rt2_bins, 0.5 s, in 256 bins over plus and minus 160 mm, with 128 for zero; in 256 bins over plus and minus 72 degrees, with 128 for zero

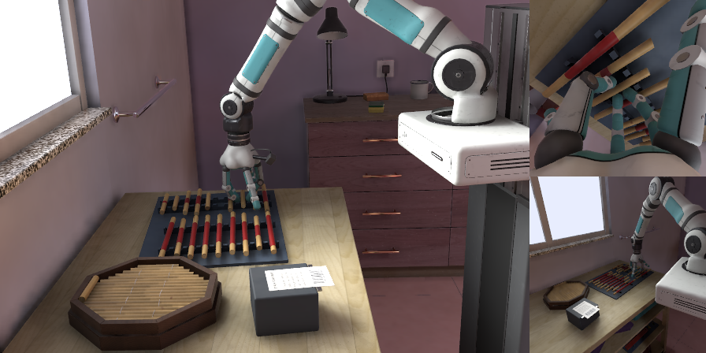R 527 -293 30, 0 0 -100, 100 -8 0, 18, tips 0 -17 146, 112 -36 130, 10 14 147, -10 14 146, -111 -36 130. Base. Camera 649 1249 588, -11 -94 -31, -99 13 -4

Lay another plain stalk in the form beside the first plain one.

0 128 128 128 128 128 128 239 128 131 127 127 127 129 127 126 127 129 125 127 128 128 128 128 128 128
